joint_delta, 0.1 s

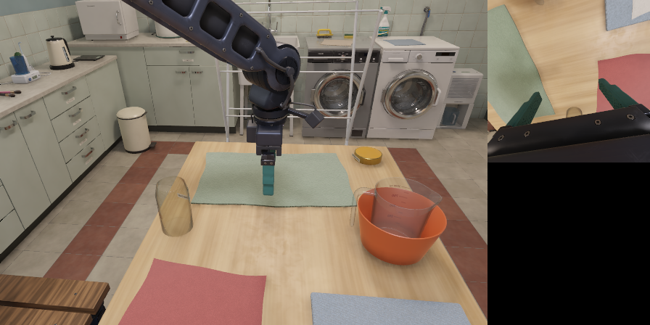R joints -49 25 -7 99 5 54 40, 650 420 199, 0 4 -100, 0 -100 -4, 109. Camera 669 -157 560, -11 86 -50, 99 11 -3

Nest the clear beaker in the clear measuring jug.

R457465506554487485553500
